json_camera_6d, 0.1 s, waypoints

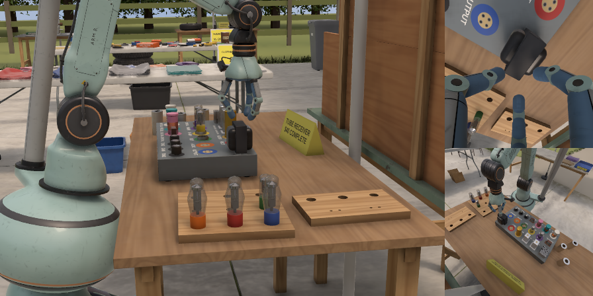R 55 -91 1449, 0 96 26, 99 -4 16, 42, tips 0 -29 146, 25 15 147, -25 14 146. Base. Camera 459, -2 -97 -26
{"arm": {"position": [0.055, -0.091, 1.449], "rotation": [-0.164, -0.260, 0.952, 0.986, -0.043, 0.158], "gripper": 0.042, "thumb": [0.000, -0.029, 0.146], "index": [0.025, 0.015, 0.147], "middle": [-0.025, 0.014, 0.146]}, "base": [0.000, 0.000, 0.000]}

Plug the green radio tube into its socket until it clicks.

{"arm": {"position": [0.076, -0.069, 1.375], "rotation": [-0.207, -0.242, 0.948, 0.978, -0.057, 0.199], "gripper": 0.043, "thumb": [0.000, -0.028, 0.146], "index": [0.025, 0.014, 0.147], "middle": [-0.024, 0.014, 0.146]}, "base": [0.000, 0.000, 0.000]}
